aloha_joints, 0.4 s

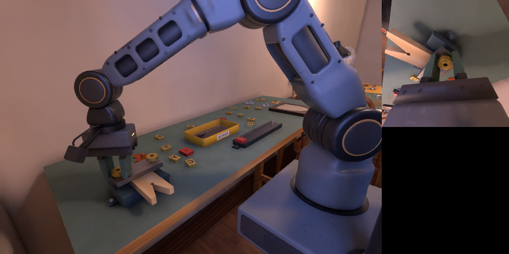R joints -49 30 91 1 60 91, 380 377 73, -1 0 -100, 67 74 -1, 29. Torso joints 435. Base. Camera -29 500 316, 71 -61 -35, -66 -75 -5
[-0.863, 0.524, 1.583, 0.010, 1.040, 1.589, 0.31, 0.435, 0.000, 0.000, 0.000]

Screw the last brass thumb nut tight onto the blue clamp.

[-0.861, 0.523, 1.585, 0.010, 1.041, 1.952, 0.47, 0.435, 0.000, 0.000, 0.000]
